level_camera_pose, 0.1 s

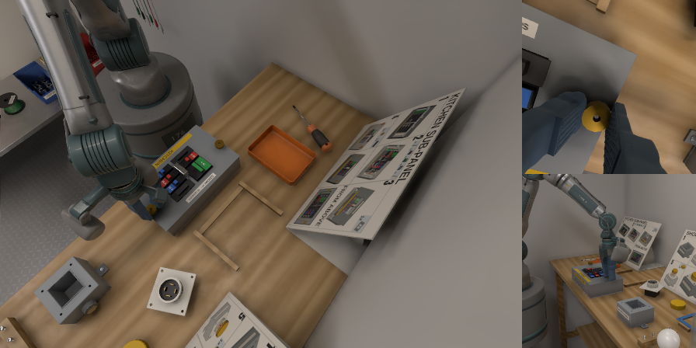R -276 630 218, -6 99 -9, -53 -11 -84, 23. Base. Camera 713, 0 89 45, 100 1 0
R431658304494599491447489416023 B500500500

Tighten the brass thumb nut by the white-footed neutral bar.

R431658305491599493421489439001
